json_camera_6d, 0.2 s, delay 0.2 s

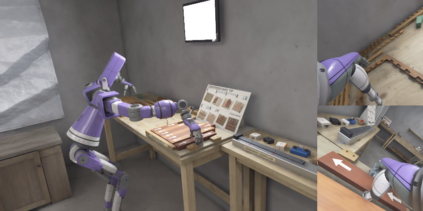R 230 210 1554, 10 95 30, 50 22 -84, 53, tips 15 13 125, 21 81 126, 4 81 125, -12 81 121. L -279 -115 2442, 10 95 28, -87 22 -45, 96, tips 15 12 123, 21 -106 124, 4 -106 125, -13 -107 122. Base. Camera 703, -10 -95 -28
{"right": {"position": [0.230, 0.210, 1.554], "rotation": [0.862, -0.237, 0.448, 0.496, 0.216, -0.841], "gripper": 0.053, "thumb": [0.015, 0.013, 0.125], "index": [0.021, 0.081, 0.126], "middle": [0.004, 0.081, 0.125], "ring": [-0.012, 0.081, 0.121]}, "left": {"position": [-0.279, -0.115, 2.442], "rotation": [0.491, 0.199, -0.848, -0.866, 0.223, -0.448], "gripper": 0.096, "thumb": [0.015, 0.012, 0.123], "index": [0.021, -0.106, 0.124], "middle": [0.004, -0.106, 0.125], "ring": [-0.013, -0.107, 0.122]}, "base": [0.000, 0.000, 0.000]}

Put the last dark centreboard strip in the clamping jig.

{"right": {"position": [0.229, 0.203, 1.553], "rotation": [0.863, -0.239, 0.445, 0.503, 0.322, -0.802], "gripper": 0.056, "thumb": [0.015, 0.011, 0.124], "index": [0.021, 0.082, 0.126], "middle": [0.004, 0.082, 0.125], "ring": [-0.012, 0.082, 0.121]}, "left": {"position": [-0.279, -0.115, 2.442], "rotation": [0.490, 0.198, -0.849, -0.866, 0.223, -0.448], "gripper": 0.096, "thumb": [0.015, 0.012, 0.123], "index": [0.021, -0.106, 0.124], "middle": [0.004, -0.106, 0.125], "ring": [-0.013, -0.107, 0.122]}, "base": [0.000, 0.000, 0.000]}
